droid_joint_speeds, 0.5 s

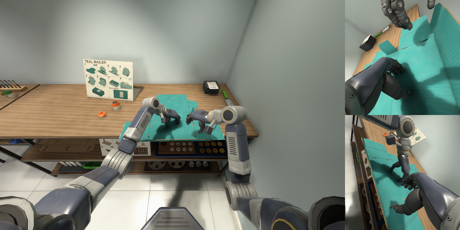R joints 16 30 -18 104 37 -92 -27, 510 -116 112, 12 10 -99, 72 68 16, 60, tips 15 10 124, 21 85 125, 4 84 125, -12 85 122, -27 87 109. L joints -1 50 -23 55 43 -75 -45, 605 1 17, 1 0 -100, -44 90 0, 58, tips 17 -11 124, 20 -83 125, 3 -83 125, -12 -85 122, -27 -87 109. Torso joints 531. Base. Head 0 45. Camera 112 0 596, 71 0 -70, 0 -100 0

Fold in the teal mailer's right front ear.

[0.25, -0.67, 0.14, 0.67, -0.32, 0.16, 0.10, 0.38, 0.000, 0.000, 0.000, 0.000, 0.000, 0.000, 0.000, 0.000, 0.000, 0.000, 0.000, 0.000, 0.000, 0.000, 0.000, 0.00, 0.00, 0.00, -0.01, 0.00, 0.00, 0.00, 0.39, 0.000, 0.000, 0.000, 0.000, 0.000, 0.000, 0.000, 0.000, 0.000, 0.000, 0.000, 0.000, 0.000, 0.000, 0.000, 0.000, 0.000, 0.000, 0.000, 0.00, 0.00]
